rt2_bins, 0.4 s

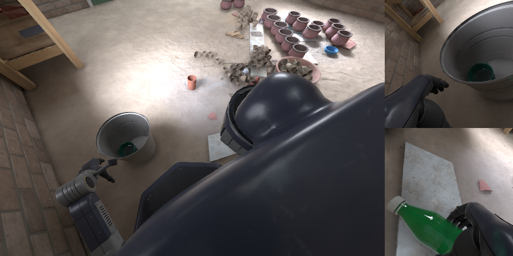R 100 -614 53, -23 -2 -97, 86 46 -21, 64, tips 15 6 125, 21 85 126, 4 85 125, -12 85 122, -28 92 108. L 437 166 247, 0 0 -100, -100 0 0, 96, tips 15 12 123, 21 -106 124, 4 -106 125, -13 -107 122, -28 -104 102. Camera 79 -46 865, 36 -33 -87, -68 -73 0

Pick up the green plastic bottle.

0 128 128 128 128 128 128 136 128 136 127 128 124 128 128 127 128 128 126 128 128 122 129 128 128 128 128 128 128 0 128 128 128 128 128 128 128 128 128 128 128 128 128 128 128
